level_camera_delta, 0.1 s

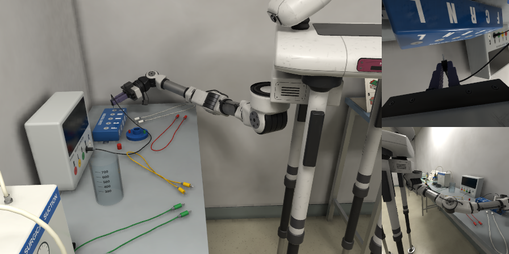R -372 577 1423, -77 29 -57, 59 -1 -81, 11. Base. Camera 688, -1 45 89, 100 2 0

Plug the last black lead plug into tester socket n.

R495504496501500500489
